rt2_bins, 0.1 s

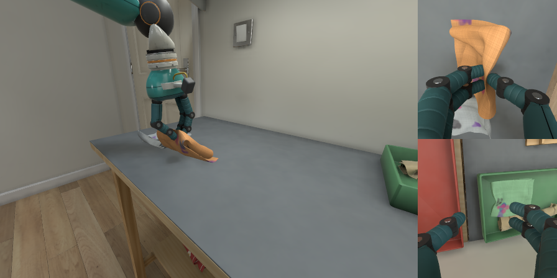R 629 -336 178, -2 27 -96, -10 96 27, 59, tips 0 -39 146, 12 38 147, -12 38 147. L 384 406 75, 13 1 -99, -99 1 -13, 0, tips 0 8 142, 12 -9 145, -12 -9 145. Base. Head 46 20. Camera 165 67 206, 65 67 -34, 72 -70 0

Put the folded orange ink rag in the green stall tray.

0 128 128 128 128 128 128 134 128 128 128 128 128 128 128 128 128 130 128 132 128 130 128 254 128 128 128 128 128 128 128 128 128 128 128 128 128 128
